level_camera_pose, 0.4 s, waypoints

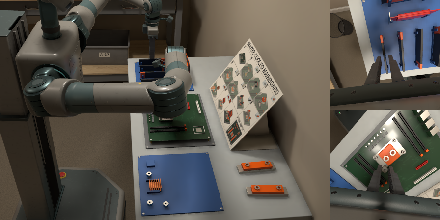R 61 941 1196, 0 100 0, 70 0 71, 21. L -34 940 1654, 0 100 0, 10 0 -99, 23. Base. Camera 1863, 2 61 79, 100 -4 0
R515735549500600500570500571021 L492735664500600500510500401023 B500500500

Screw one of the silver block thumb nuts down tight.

R515735549500600500477500597021 L492735663
